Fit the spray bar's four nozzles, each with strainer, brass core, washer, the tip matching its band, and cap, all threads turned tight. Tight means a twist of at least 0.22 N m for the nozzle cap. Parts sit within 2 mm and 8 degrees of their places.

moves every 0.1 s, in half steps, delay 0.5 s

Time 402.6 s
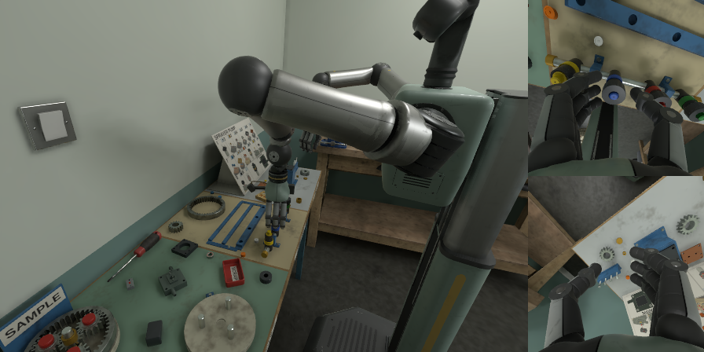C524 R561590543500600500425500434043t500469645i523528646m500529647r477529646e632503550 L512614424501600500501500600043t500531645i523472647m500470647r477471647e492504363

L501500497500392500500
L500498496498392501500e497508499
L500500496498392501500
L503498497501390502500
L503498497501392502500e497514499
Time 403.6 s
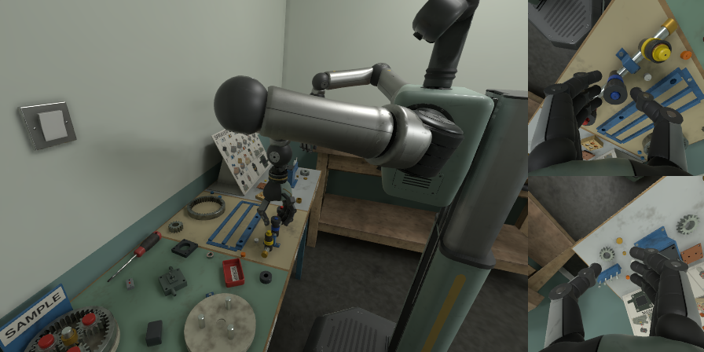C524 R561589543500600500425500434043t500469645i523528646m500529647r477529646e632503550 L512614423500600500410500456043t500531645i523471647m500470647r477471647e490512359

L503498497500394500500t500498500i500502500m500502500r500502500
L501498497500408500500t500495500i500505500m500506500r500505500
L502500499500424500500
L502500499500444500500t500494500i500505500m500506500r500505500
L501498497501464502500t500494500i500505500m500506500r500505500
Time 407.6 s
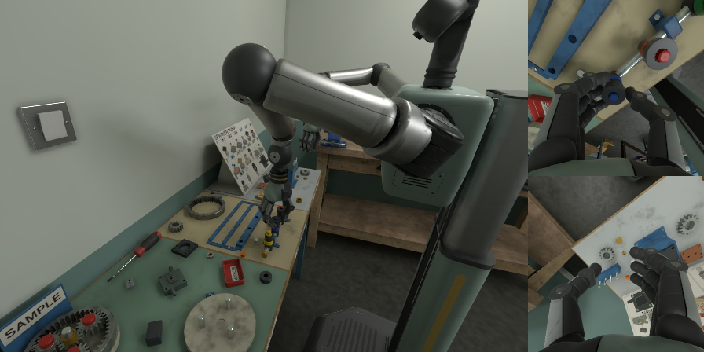C524 R561589543500600500425500434043t500469645i523528646m500529647r477529646e632503550 L513614424500600499596500528029t500521645i523483646m500474648r477483646e494499366

Lt500491497i500503499m500512496r500503499
Lt500493498m500509498
Lt500498499i500500499m500503499r500500499
L502498499500498500500t500501500i500498501m500499500r500498501
L502498499500494500500t500502500i500497501r500497501
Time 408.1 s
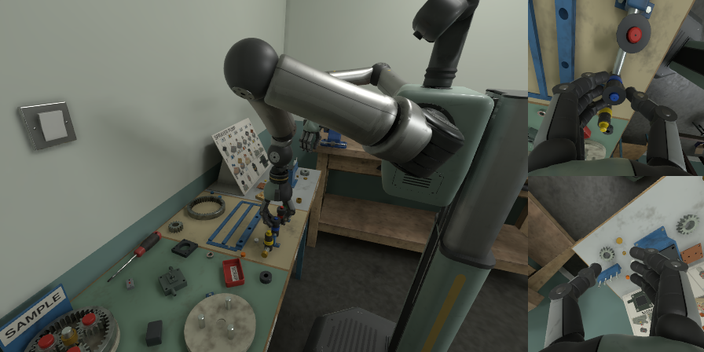C524 R561589543500600500425500434043t500469645i523528646m500529647r477529646e632503550 L513614423500600500599500486029t500522645i523482646m500475647r477482646e494497367

L501498497500490500500t500502500i500497501r500497501
L499500498500476500500t500502500i500497500m500499500r500497500
L500500500500456500500t500504500i500496500m500498500r500496500
L502498499501428502500t500507500i500492500m500494499r500492500
L502498499501404502500t500507500i500492500m500495499r500492500e497512497
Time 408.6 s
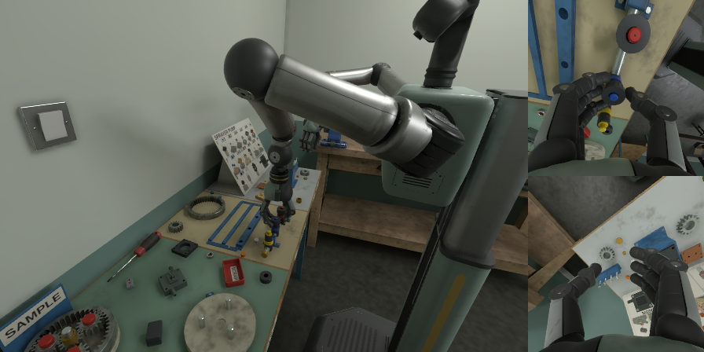C524 R561589543500600500425500434043t500469645i523528646m500529647r477529646e632503550 L513614423500600499599499487031t500522645i523483645m500473647r477483645e494498366

L499500498498396501500m500498499
L500500500498392501500i500496501m500501500r500496501
L500500500501390502500m500503500
L499498498501394502500e495514493
L499498498500390500500
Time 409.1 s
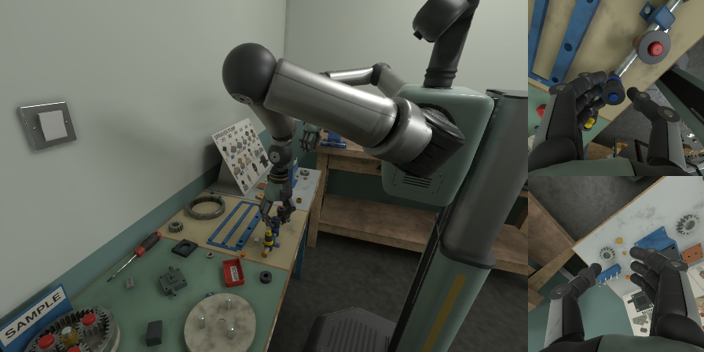C524 R561589543500600500425500434043t500469645i523528646m500529647r477529646e632503550 L513614424500600500595500531039t500527645i523476646m500470647r477476646e494499366

L499500498500392500500e496514495
L499500498501392502500
L498498496499392503500
L500498496500392500500e498514496
L498498496500390500500
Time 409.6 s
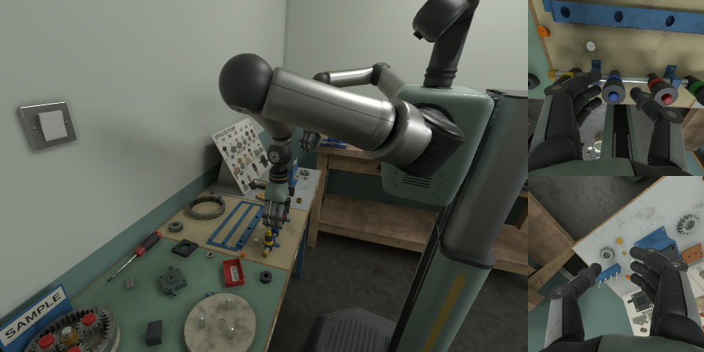C524 R561589543500600500425500434043t500469645i523528646m500529647r477529646e632503550 L512614424501600500524500597042t500531645i523471647m500471647r477471647e492503364

L500500496501390502500
L500500496499392503500e497512499
L500498496500394500500
L501498497500392500500
L503500497500392500500e498512501
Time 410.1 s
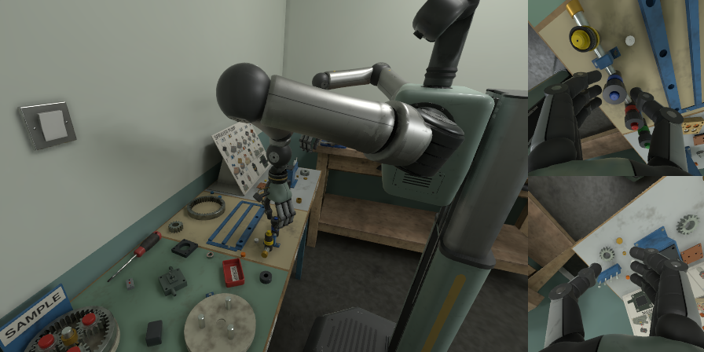C524 R561590543500600500425500434043t500469645i523528646m500529647r477529646e632503550 L512614424501600500429500571042t500531645i523471647m500471647r477471647e491507362

L501500497499394503500
L501498497499392503500
L503498497500392500500e498510496
L503498497500392500500e499502498
L503498497501392502500e502488506
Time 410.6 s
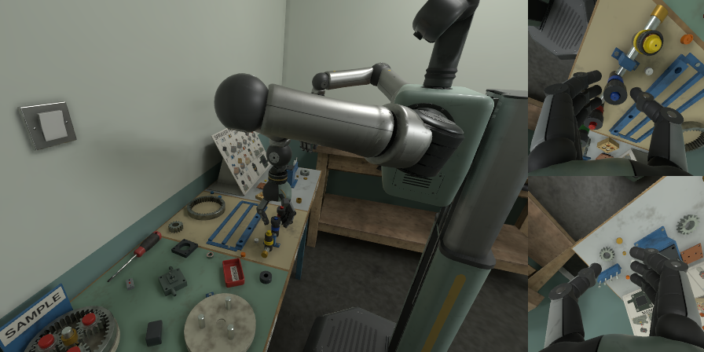C524 R561589543500600500425500434043t500469645i523528646m500529647r477529646e632503550 L512614423500600500403500476042t500531645i523471647m500471647r477471647e491511360

L503498497501390502500
L504500498501396502500t500498500i500502500m500502500r500502500e499502503
L504500498500408500500t500495500i500506500m500505500r500506500
L504498498500422500500m500505500
L501500497500444500500t500495500i500506500m500505500r500506500
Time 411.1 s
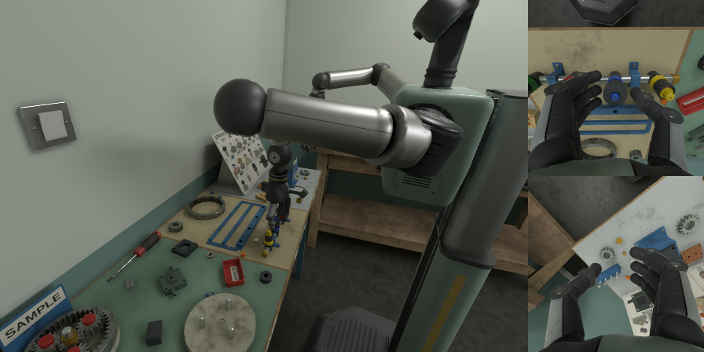C524 R561589543500600500425500434043t500469645i523528646m500529647r477529646e632503550 L512614423500600500470500405042t500531645i523471647m500471647r477471647e490513360

L501500497500466500500t500495500i500506500m500502500r500506500
L501498497500488500500t500495500m500500499
L501498497500506500500t500499500i500501500m500501500r500501500
L501498497500524500500t500497499i500501499m500504499r500501499
L501500497500542500500t500493497i500503498m500507498r500503498e501490502
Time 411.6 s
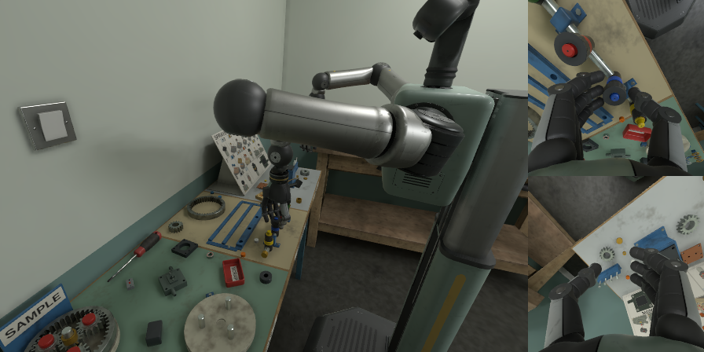C524 R561589543500600500425500434043t500469645i523528646m500529647r477529646e632503550 L513614423500600499553500415035t500527645i523476647m500474647r477476647e490513360

L501500497500564500500t500494498i500502499m500505499r500502499
L499498498500580500500i500502500m500505499r500502500
L499498498502592499500t500496499m500505499r500501500e503488501
L499498498502600499500
L499498498500602500500t500495499m500506499r500501500
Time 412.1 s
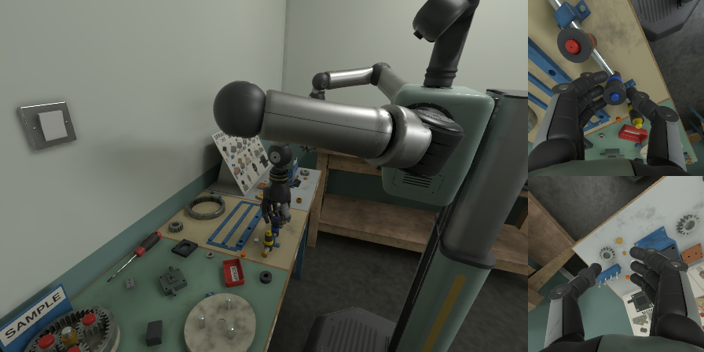C524 R561589543500600500425500434043t500469645i523528646m500529647r477529646e632503550 L512614423500600499550499414031t500523645i523480646m500475647r477480647e490514360

L500498500500604500500t500494499i500501500r500502500
L500498500499606498500t500493498i500502499m500507499e502484504
L500498500499604498500t500491497r500502499
L501498502500604500500t500490497i500503499m500508498r500502499
L501500502502604499500t500489496r500502499e502488506
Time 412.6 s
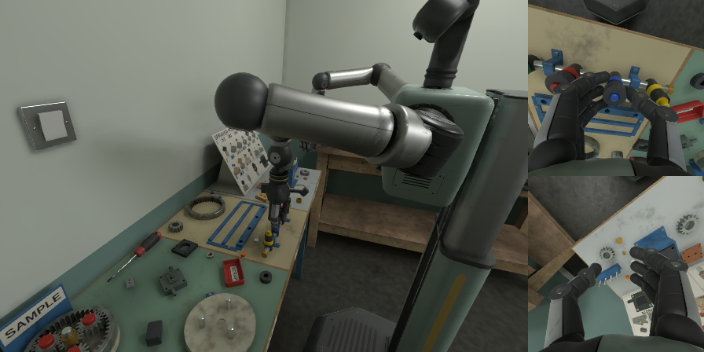C524 R561589543500600500425500434043t500469645i523528646m500529647r477529646e632503550 L512614423500600500471500404029t500522644i523482646m500475646r477482646e491511360

L503500501501606497500m500509498
L503498501500604500500t500489497i500502500m500510498r500502500
L505498502500604500500e502490510
L505498502501604497500t500490497
L506498500501606497500t500491497e506482510
